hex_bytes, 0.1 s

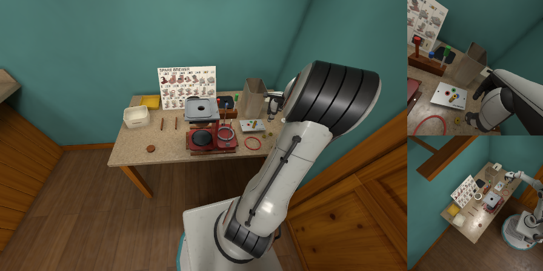R 384 599 651, -1 100 -1, 22 1 98, 23, tips 21 35 177, 22 97 178, 9 62 105, -14 57 94, -31 56 84. Base. Camera 786, 0 77 64, 100 0 0

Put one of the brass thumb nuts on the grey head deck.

7648268DA8057FA747D4F800800800800800800800800800800800800800800800800800800
